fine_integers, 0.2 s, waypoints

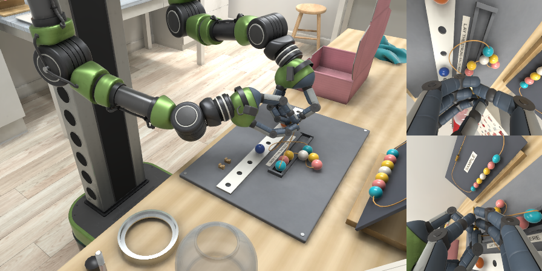R 611 7 105, 83 47 -29, 5 -58 -81, 0, tips 0 -6 145, 12 8 147, -12 8 147. L 604 31 83, 28 -41 -87, 96 16 24, 0, tips 0 6 128, 12 0 128, -12 -10 132. Base. Camera 824 -615 523, -49 65 -59, 80 60 0
61087,681,10520,-19590,4970,-10828,0,0,-639,14514,1151,793,14673,-1151,783,14714,60383,3082,8330,17538,19552,-1667,0,0,597,12820,1152,2,12840,-1151,-966,13242,0,0,0

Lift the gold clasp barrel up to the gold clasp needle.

60800,1019,10139,-19617,4964,-10759,0,0,679,13908,1151,-264,14270,-1152,-318,14214,60568,2877,8589,17500,19521,-1672,0,0,-207,12316,1151,408,12583,-1152,283,12455,-5,-5,-1
